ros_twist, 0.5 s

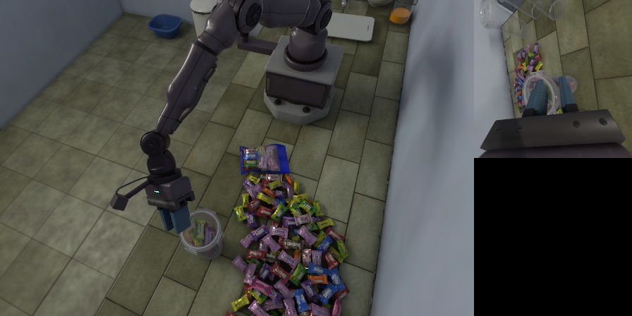R 601 -119 169, 58 38 -72, 0 -88 -47, 23. Camera 713 110 734, -47 -25 -85, -38 92 -7

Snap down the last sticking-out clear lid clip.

twist: {linear: {x: -0.026, y: -0.016, z: 0.040}, angular: {x: -0.13, y: -0.15, z: 0.26}}
gripper: {position: 0.066}
